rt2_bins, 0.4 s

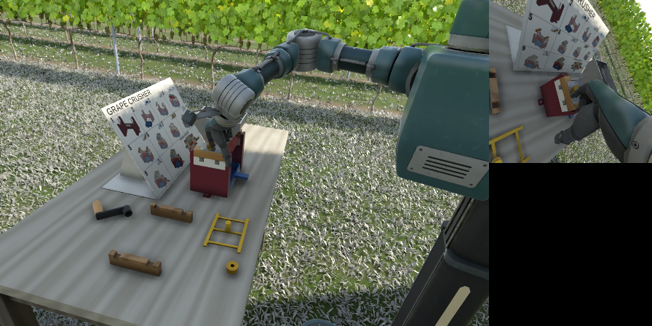R 517 21 953, -11 -17 -98, 84 -54 0, 59, tips 15 -6 124, 15 93 127, 6 43 74, -10 40 66, -22 39 59. Base. Camera 146 639 1325, 37 -79 -48, -88 -47 8

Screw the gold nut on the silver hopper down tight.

0 135 130 128 128 128 128 85 128 128 128 128 133 126 128 128 128 128 128 128 128 128 128 128 128 128
